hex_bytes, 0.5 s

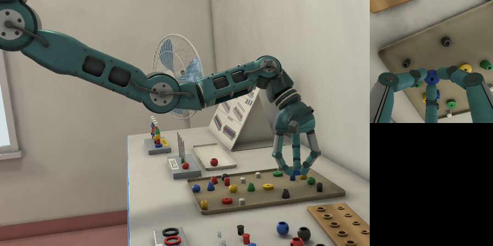R 241 324 1032, 1 100 0, -72 1 70, 20, tips 0 -17 152, 16 9 152, -17 10 152. Base. Camera 1163, -2 18 98, 100 9 0

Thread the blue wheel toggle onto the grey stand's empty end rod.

75FD4F6A77EE7FE5E9F6A800800800800800800800800800800800800
